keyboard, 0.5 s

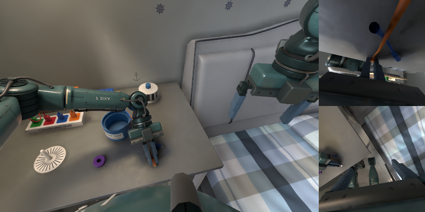R 237 251 228, 0 100 0, 99 0 -14, 110. L -22 471 222, 27 69 -67, 93 -1 36, 10. Base. Camera 1247, 0 69 72, 100 0 0

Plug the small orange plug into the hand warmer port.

L> r20 x10
